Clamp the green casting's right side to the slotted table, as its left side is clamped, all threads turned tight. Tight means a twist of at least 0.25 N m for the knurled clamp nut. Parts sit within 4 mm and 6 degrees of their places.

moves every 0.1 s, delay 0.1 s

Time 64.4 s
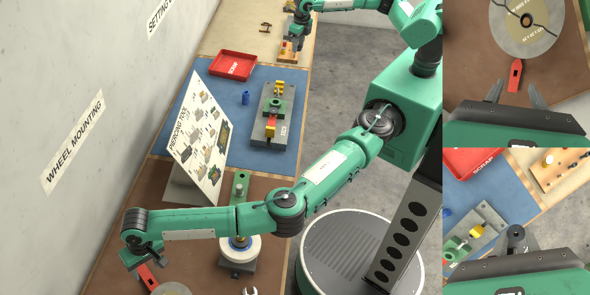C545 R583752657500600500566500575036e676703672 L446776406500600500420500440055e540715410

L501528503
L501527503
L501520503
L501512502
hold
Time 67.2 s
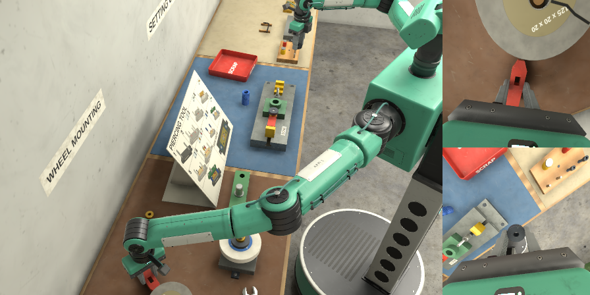C545 R583749657500600501564500577036e676702672 L446789408500600500420500440030e538716412

R501454499499488500500 L513452515500502500500
R502452499499487500500 L520450522500503500500
R502453499500487500500e495491497 L526450531501504500500e518506484
R502457500500488500500e493480494 L532451539501505500500
R501469500500492500500 L537459548501506500500
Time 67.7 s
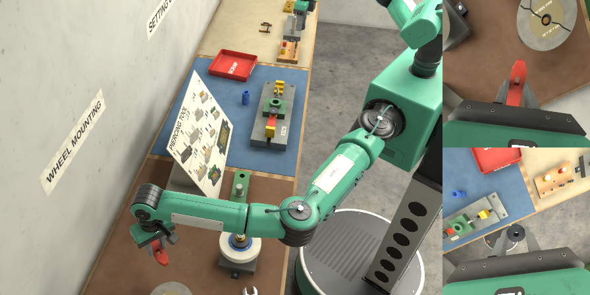C545 R583724656499600500544500590036e674694670 L455763418500600500417500444030e547716404

R501479500500495500500 L541471551500507500500
R502491500 L542484553500507499500
L541493555501507499500e505505497
L541498555501507499500
R501499500 L540499554501507499500
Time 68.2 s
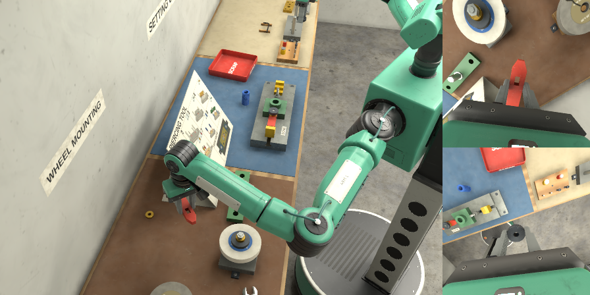C545 R583717656500600500538500593036e673688668 L476753445499600499411499455030e555719398

L539500555501507499500
L539500556501507499500
L538500557501507499500
L538500557501508499500
L537501557500508499500
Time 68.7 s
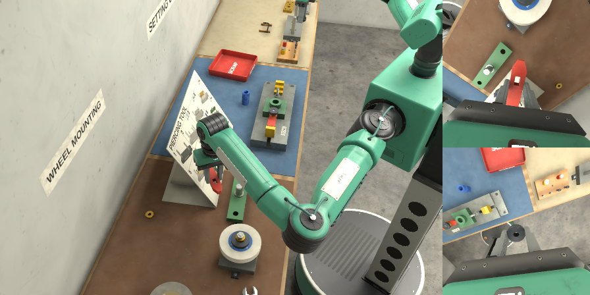C545 R583717656500600500538500593036e672688668 L496753474499600500406499466030e552718400

L537501557500507499500
L536501558501507499500
L534501558501507499500
Re498501500 L534502558501507500500e465485539
L534502559500507500500e464481544
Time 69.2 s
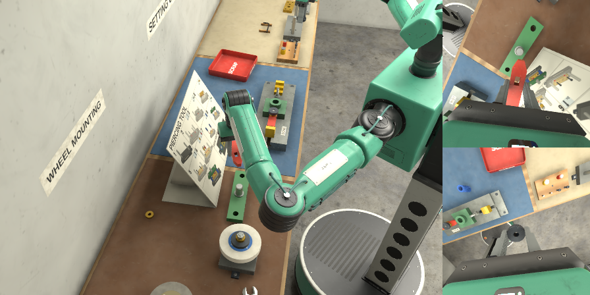C545 R583717656500600500538500593036e672688668 L512754501500600500402500478030e538713412

L532500558500507500500
L532501559500507499500
L531501559501507499500
L530501560501507499500e473485565
L529501560501507500500
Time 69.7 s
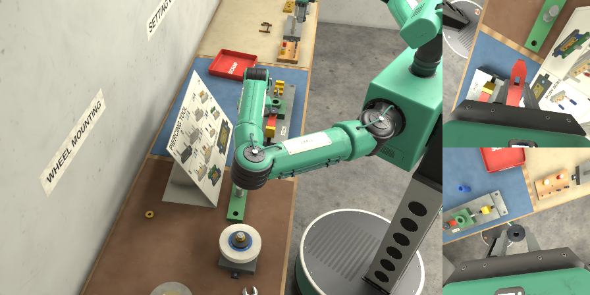C545 R583717656500600500538500593036e672688668 L530756535500600500400500492030e521705439

L528501561500507500500
L528502561500507500500
L527502561501507500500e493493572
L526501561501507500500e498495571
L525501562500507499500e503496571
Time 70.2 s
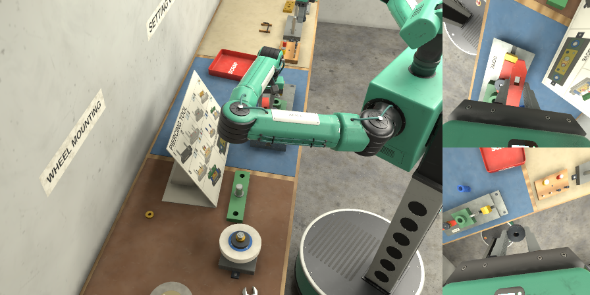C545 R583717656500600500538500593036e672689668 L544757568499600500400499505030e512699476

L524502562500507499500e508499570
L523502562501507500500e512501566
L520501557501506500500e515501559
L518500551501505500500
L514500542501505500500
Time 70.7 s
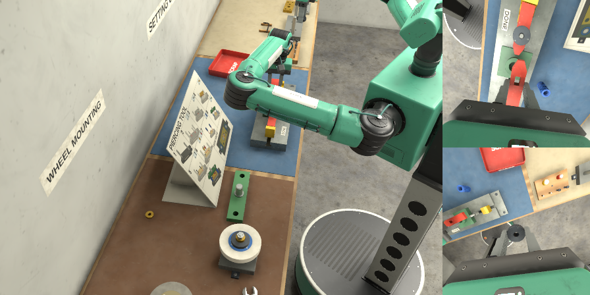C545 R583717656500600500538500593036e672688668 L556759599500600499401500517030e517698511

L511500532501504500500
L507500521
L504499512500501500500
L502499505
hold
